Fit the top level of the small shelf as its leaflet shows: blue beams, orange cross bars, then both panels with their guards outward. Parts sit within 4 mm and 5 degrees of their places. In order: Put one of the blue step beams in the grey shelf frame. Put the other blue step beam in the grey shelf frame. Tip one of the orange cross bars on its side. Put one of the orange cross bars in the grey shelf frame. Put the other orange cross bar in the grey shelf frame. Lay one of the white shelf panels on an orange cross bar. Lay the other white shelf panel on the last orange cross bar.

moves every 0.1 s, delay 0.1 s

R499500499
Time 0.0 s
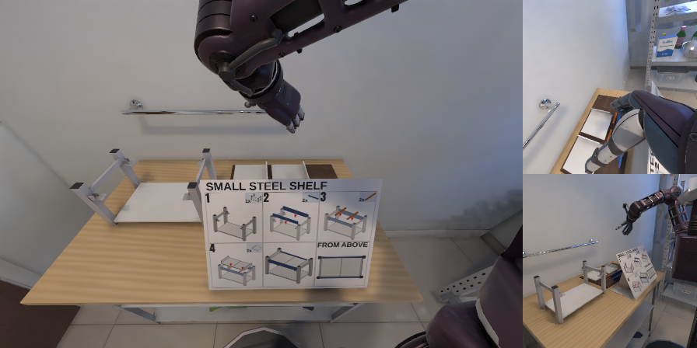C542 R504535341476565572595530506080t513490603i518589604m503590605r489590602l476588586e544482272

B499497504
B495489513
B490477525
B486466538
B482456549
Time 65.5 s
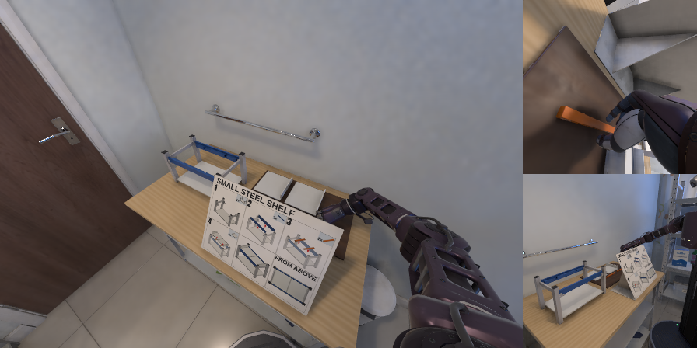C542 R561659353473587542415500447014t512520605i513558606m506537563r492534556l482533550e586588292

hold
hold
Rt500507500i500494500
hold
Rt501506500i501493500
Rt501506500i501493500
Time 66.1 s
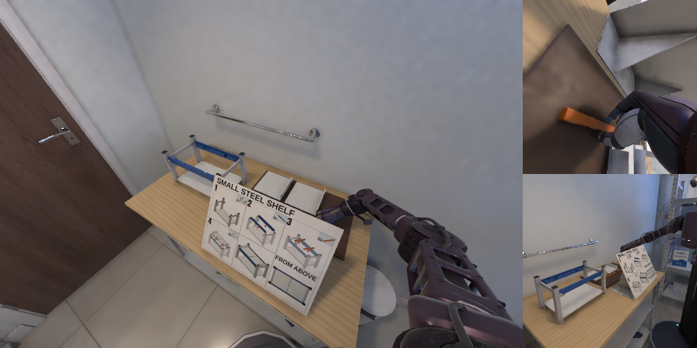C542 R561659353474587542415500447005t512526605i513553606m506537563r492534556l482533550e586588292

Rt500502499i500498499
Rt501507497i501492497m500500499r500500499l500500499
Rt502514495i503486494m500500497r500500497l500500498
Rt502518493i503483493l501500498
Rm500500497l501500498
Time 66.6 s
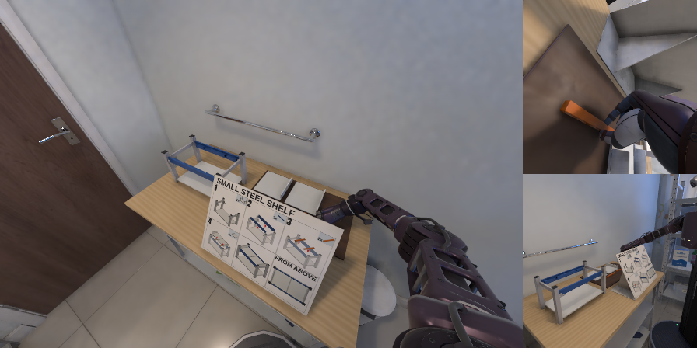C542 R561659353474587542415500447000t511530603i514548605m506537560r492534554l482533549e586588292

Rt504513496i502487495m500500497r500500498l501500498
Rt504510497r500500498
R500499499t504512496i502488495m500500497r500500498l500500498
R500496499t504512495i502487494r500500498l500500498e503494501
R500491499t504513495m500500497r500500498
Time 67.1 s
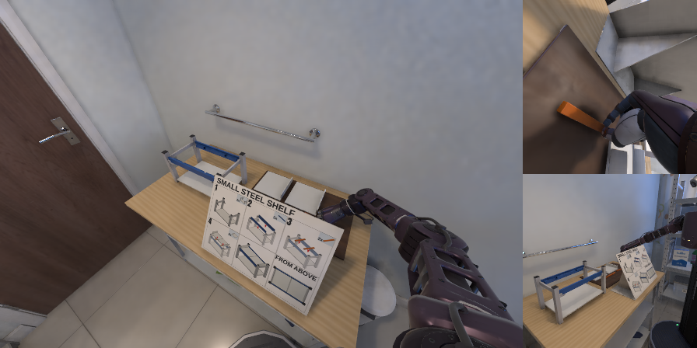C542 R561658353474587542415500447000t512533603i516545604m506537556r492534551l482533545e586587292

R499484500t502508497i500492497r500500498l500501498
R499480499t501504499i497497499m500500498r500501498
R499482499t502504499m500501498
R499489499i500496499m500501499l500501499
Rt502504499i501496499r500501499
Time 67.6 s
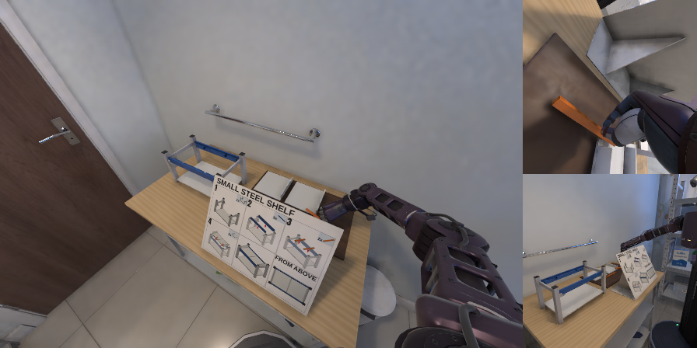C542 R561651353474587542415500447000t512534603i514544604m506538553r492534548l482534544e590583290

Rt501506498i501494498
Rt500501502i499501502m500499509r500499507l500498507
Ri499501502
Rt501503501i500498501
R498499498500500501500t501502500i501498500
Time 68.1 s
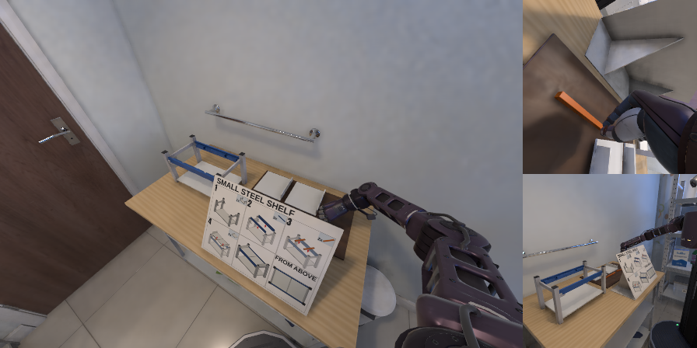C542 R561651353474587542415500447000t512534605i514545606m506537561r492534555l482533550e590583290

R496500496498500505500t501498500i500502500
R494501494497500509500t501492499i499508500
R493502493496501512500t500490499i498511499
R492502493496501512500t500491499
R492502492496501512500t500495500
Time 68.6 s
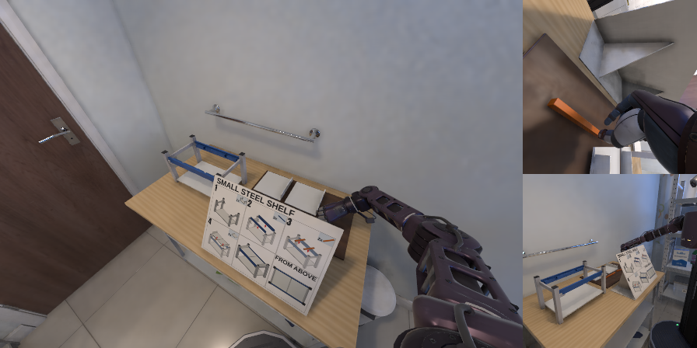C542 R558651351461584538416485448007t513525604i513553605m506537562r492534555l482533550e588586291

R493503493496500510500
R496506495498500506500
R497509498e489504508
R499510499500500500500e490500509
R499508499e491499509
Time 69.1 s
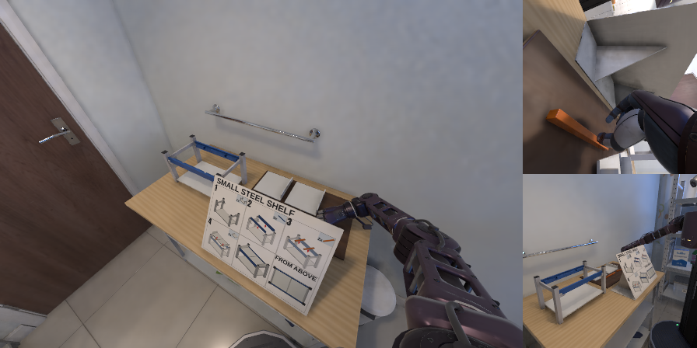C542 R556655349454581535418475449010t513523605i513555605m506537562r492534555l482533550e583590293

hold
R498502498
R497501497
R496501495t502498500
R495500495t503499500
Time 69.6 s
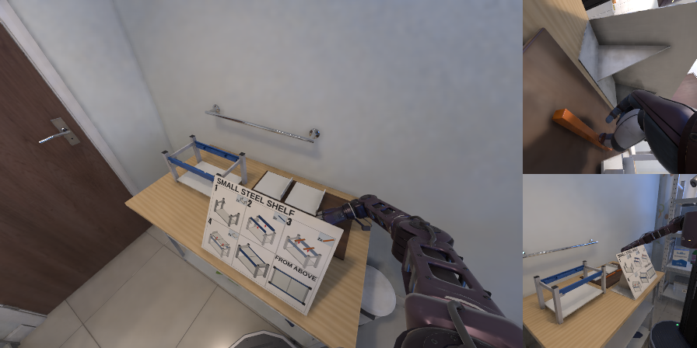C542 R556656348454581536418476449010t510523604i513555605m506537562r492534555l482533550e583589293

R495499495t504499500e506503493
R495500495e505505492
R496500494t504499501
R496500495
R496499496t501500500
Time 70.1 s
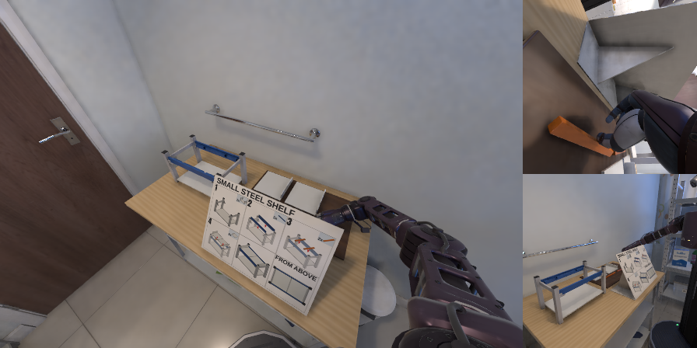C542 R554656346454581535418476449011t514522605i513555605m506537562r492534555l482533550e587589290

R497499497t498501500
R498497498
R499494499
R501492500501499499500
R504492503503496494500
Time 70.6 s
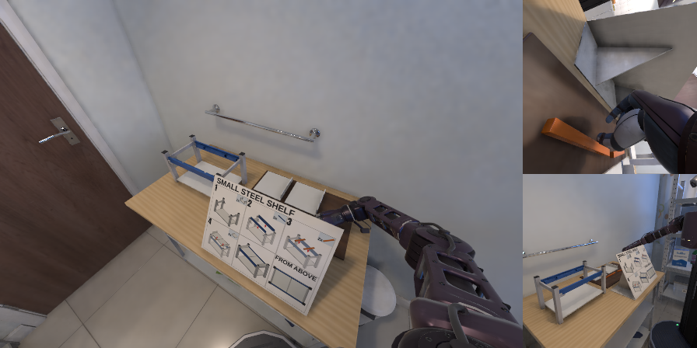C542 R554654346454582536418477448010t513523605i513555605m506537562r492534555l482533550e588588289

R506494506505494490500
R508495508506492487500
R507496507505493488500
R504497504
R501498501501498497500
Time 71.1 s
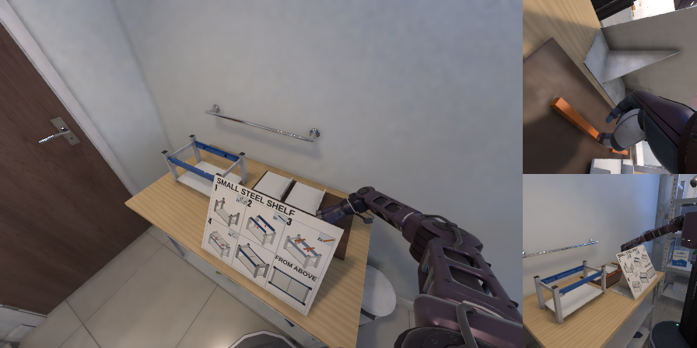C542 R558652349464585538421494439010t513523605i513555605m506537562r492534555l482533550e589584291

hold
hold
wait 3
R498499499
hold
hold
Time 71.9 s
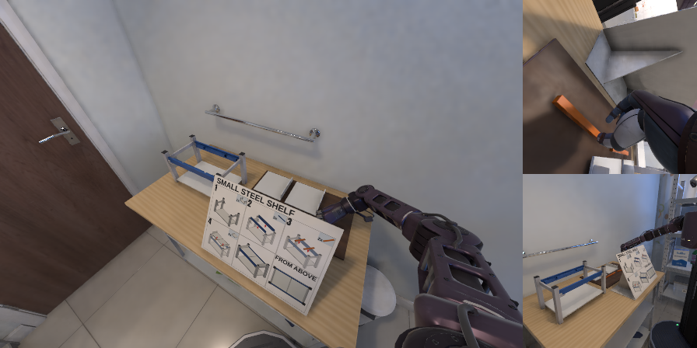C542 R557652349464586537421494438010t513523605i513555605m506537562r492534555l482533550e589584291

hold
R501503500502496497500
R502507501503493495500
R501511501502493496500
R500513500501497498500
R499514499
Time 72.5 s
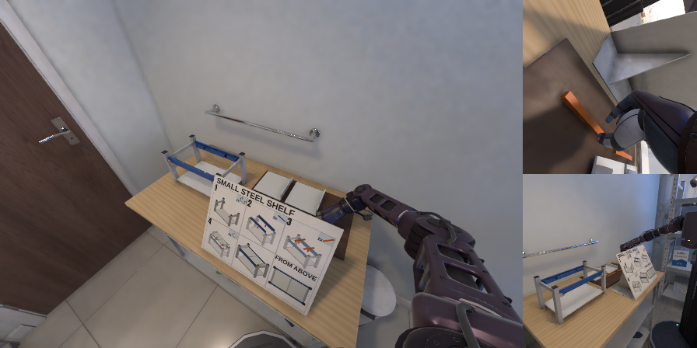C542 R558655350465586537426499433010t513523605i513555605m506537562r492534555l482533550e586586293

R499512499500500499500
R499507499
R499502499
Rt501499500
hold
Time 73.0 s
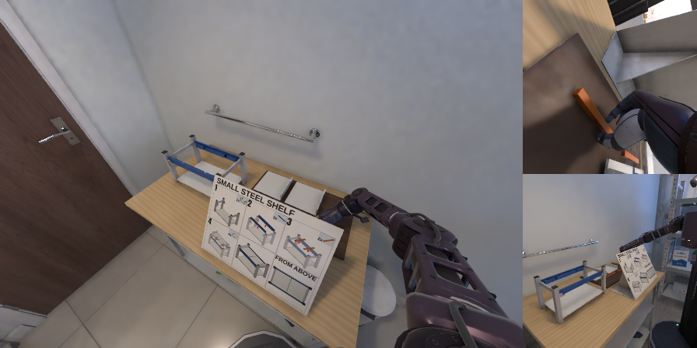C542 R558659350466587537426500433010t512523605i513555605m506537562r492534555l482533550e583588294

hold
Rt501505500i501496501
hold
Rt501506500i501495500
Rt500505500i501492500
Rt500505500i501492499
Ri501491499
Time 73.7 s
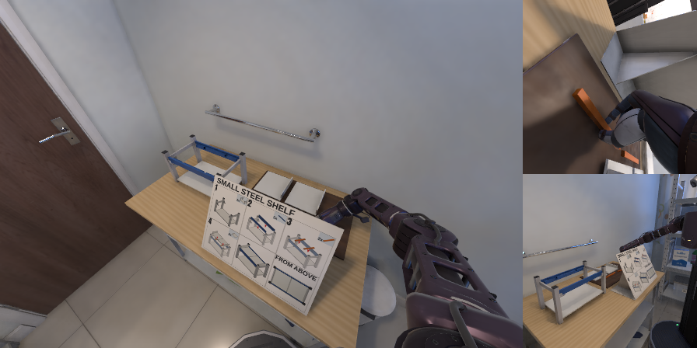C542 R558659349466587537426500432003t513529605i513552607m506537562r492534555l482533550e584587294

Rt501507498i502490497l501500499
Rt502513495i503484494m500500498r500500498l501500498
Rt502519492i504479491m500500497
Rr500500497l501500498
Rt502519492i504479491m500500497l501500498
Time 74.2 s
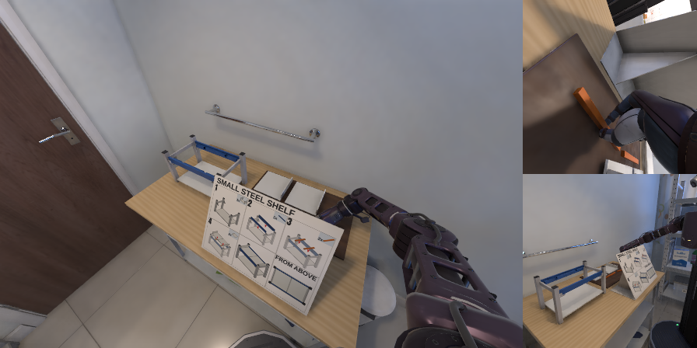C542 R558659349466587537426500432000t513530604i513549606m506537560r492534553l483533548e584587294

Rr500500498
R500500500t502518493m500500497r500500498l500500498
R500499500
R500495500m500500497r500500498l500500498
R499490500t502516494i503481492r500500498
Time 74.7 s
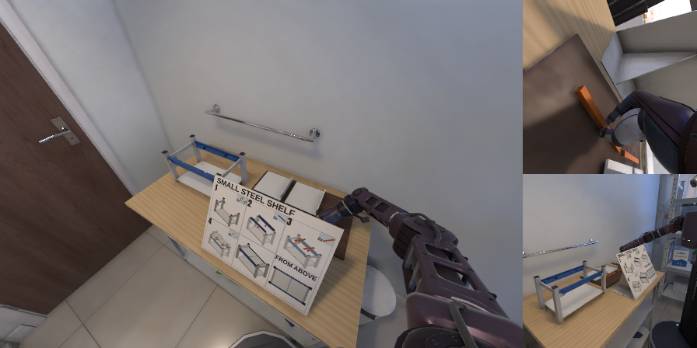C542 R558659349466587537426500433000t513530604i513549606m506537556r492533550l483533546e584587294

R499484499t501510497i502487496m500500498l500501498
R499479499t501509497i498489496m500501498r499501499
R499481499t505509498i494489496
R499489499t506510497i499489496l500501500
Rr500501499
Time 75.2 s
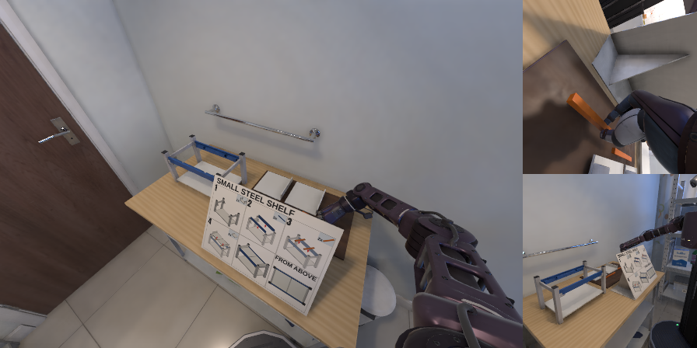C542 R558652350466587537426500433001t513529605i513549606m506538553r491534548l482534544e588583292

hold
Rt500511497m500500501r500501499
Rt498510497r500501500
Rt497511497
Rt496511496
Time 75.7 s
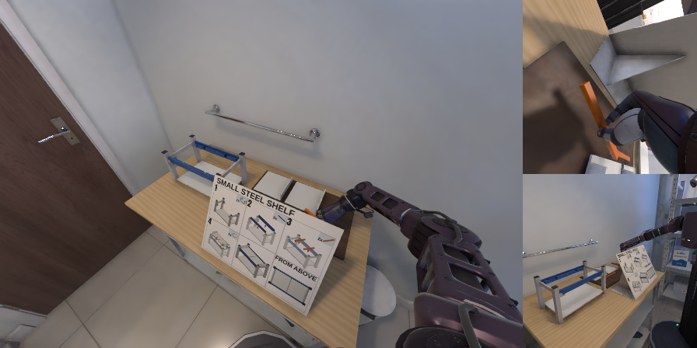C542 R558651349466587537426500433001t514529605i513549606m506538554r492535548l482534544e588583292

hold
hold
Rt503511497i502490497
hold
hold
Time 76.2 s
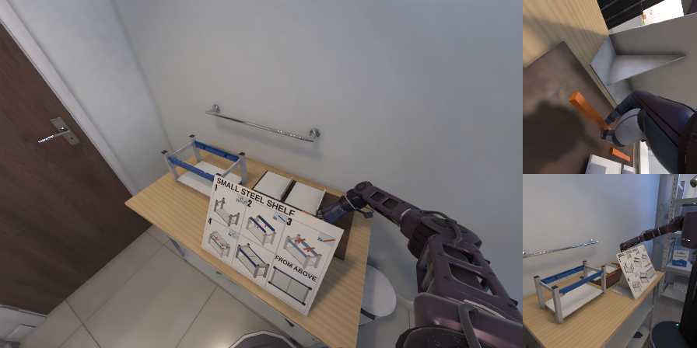C542 R558651349466587537426500433001t510530605i513549606m506538554r492536548l482534544e588583292

hold
hold
R499480499e509487498
R499460499e517477495
R500448499e520472492
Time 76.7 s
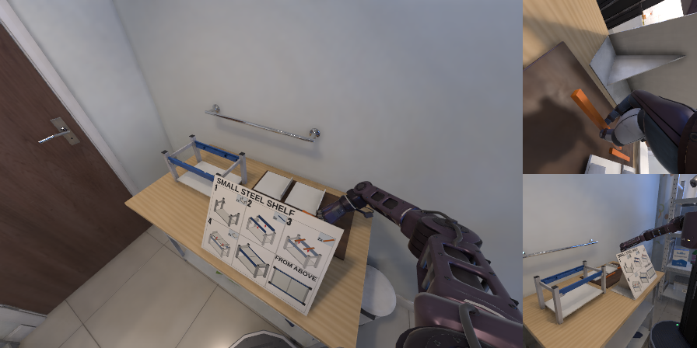C542 R558647349466587537426500433001t511530605i514550607m506538554r492536548l482534544e592579291

R499448499
R499448499
R499448499
R499448499
R499452499e507480497
